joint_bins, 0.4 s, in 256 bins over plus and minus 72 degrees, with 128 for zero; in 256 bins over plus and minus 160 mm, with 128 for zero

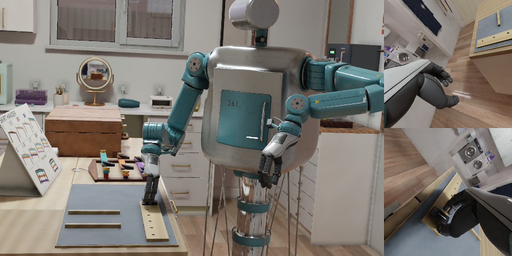R joints 10 18 -22 110 23 -70 -21, 437 -151 41, 13 -13 -98, 71 70 1, 36, tips 15 21 124, 24 72 125, 6 72 125. L joints 83 70 -99 131 38 -65 75, 420 273 172, 0 1 -100, -100 0 0, 34, tips 15 -22 124, 23 -72 125, 7 -72 125. Torso joints 416. Base. Camera 1704 910 530, -81 -57 -15, -58 81 5

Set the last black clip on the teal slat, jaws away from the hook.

128 128 128 127 128 129 128 90 128 130 128 128 125 128 128 126 128 128 128 128 128 128 128 128 91 128 128 128 128 128 128 128 128 128 128 128 128 128
